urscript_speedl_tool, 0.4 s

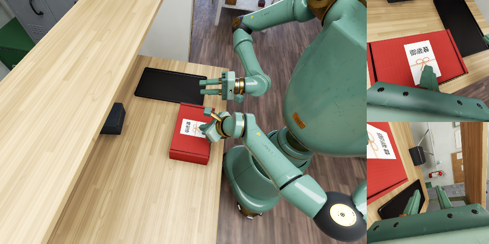R 99 563 516, -97 21 10, -20 -98 5, 40. L 100 642 377, -44 79 42, 64 -5 77, 0. Base. Camera 731, 3 85 53, 100 -4 0

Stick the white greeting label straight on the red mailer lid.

speedl(in_tool([0.000, 0.000, 0.000, 0.00, 0.00, 0.00]), a=5) # right
rq_move(162) # right
speedl(in_tool([0.009, -0.054, -0.126, 0.01, 0.00, 0.00]), a=5) # left
rq_move(195) # left
set_base([0.000, 0.000, 0.000])
